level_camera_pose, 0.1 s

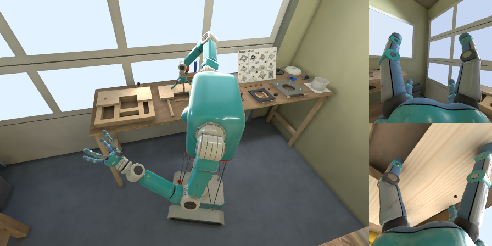R 6 882 1335, -1 100 0, -23 0 97, 123, tips 0 -68 124, 96 0 109, 0 68 124, -97 0 108. L -370 615 474, -80 -51 32, 60 -65 47, 126, tips 0 73 123, 73 0 123, 0 -73 123, -73 0 123. Base. Camera 910, 2 70 71, 100 -3 0
R502721584499600500477500597123t500500500i500500500m500500500r500500500 L407654368420449532560435547126t500500500i500500500m500500500r500500500 B500500500

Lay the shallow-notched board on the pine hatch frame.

R502721584499600500477500597108t500538501i493500506m500443496r505500504 L407654369
